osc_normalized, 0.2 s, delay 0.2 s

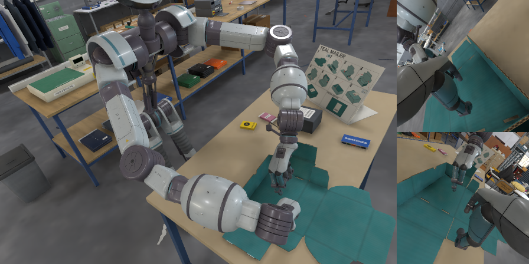R 832 -195 861, -2 7 -100, -5 100 7, 33, tips 23 22 138, 23 95 141, 8 54 93. L 742 -22 855, 25 3 -97, -8 100 1, 47, tips 22 -12 152, 22 -103 154, 9 -54 93. Base. Camera 1049 -662 1673, -61 52 -60, 73 67 -17

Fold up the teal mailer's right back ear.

[0.020, -0.022, -0.023, 0.000, 0.000, 0.000, 0.61, 0.000, 0.008, -0.004, 0.000, -0.018, -0.009, 0.000, -0.003, -0.009, -0.001, -0.001, -0.119, -0.005, 0.003, 0.000, 0.15, 0.000, 0.000, 0.000, 0.000, 0.000, 0.000, 0.000, 0.000, 0.000, 0.000, 0.000, 0.000]
